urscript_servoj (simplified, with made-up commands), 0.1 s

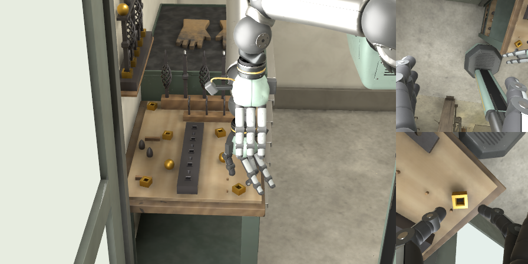R joints 89 -2 -126 95 -54 -4 52, 411 34 931, 0 0 -100, -69 72 0, 47, tips 0 -33 145, 23 101 131, 0 32 146, -23 101 131. L joints 154 58 -141 127 -79 27 -123, 408 339 1263, 0 0 -100, 0 -100 0, 126, tips 0 76 145, 23 -74 147, 0 -74 147, -23 -74 147. Torso joints 917. Base. Camera 479 1578 2025, 3 -85 -52, -100 -3 -1
right: servoj([1.5530, -0.0391, -2.1965, 1.6505, -0.9470, -0.0668, 0.9077])
right: rq_move(160)
right: set_thumb([0.000, -0.033, 0.145])
right: set_index([0.023, 0.101, 0.131])
right: set_middle([0.000, 0.032, 0.146])
right: set_ring([-0.023, 0.101, 0.131])
left: servoj([2.6831, 1.0127, -2.4581, 2.2158, -1.3721, 0.4784, -2.1385])
left: rq_move(0)
left: set_thumb([0.000, 0.076, 0.145])
left: set_index([0.023, -0.074, 0.147])
left: set_middle([0.000, -0.074, 0.147])
left: set_ring([-0.023, -0.074, 0.147])
set_torso([0.917])
set_base([0.000, 0.000, 0.0000])

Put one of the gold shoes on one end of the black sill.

right: servoj([1.5451, -0.0419, -2.2008, 1.6402, -0.9433, -0.0688, 0.9023])
right: rq_move(161)
right: set_thumb([0.000, -0.032, 0.145])
right: set_index([0.023, 0.103, 0.129])
right: set_middle([0.000, 0.031, 0.146])
right: set_ring([-0.023, 0.103, 0.129])
left: servoj([2.6827, 1.0124, -2.4585, 2.2149, -1.3720, 0.4785, -2.1395])
set_base([0.000, 0.000, -0.0001])
